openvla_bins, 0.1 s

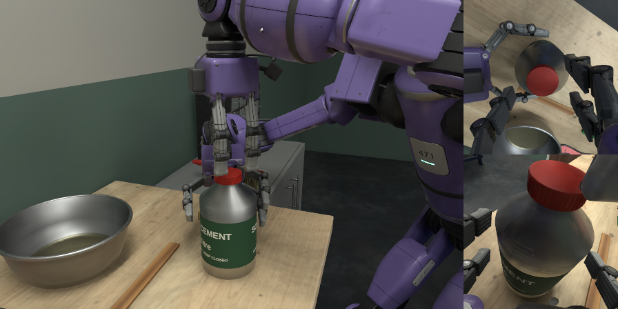R -8 117 653, 8 69 -72, -100 3 -8, 128. L -8 0 609, 1 95 32, 36 29 -89, 75. Camera 411, -1 -95 -31

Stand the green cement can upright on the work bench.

127 118 139 128 128 128 255 128 118 125 128 128 128 148
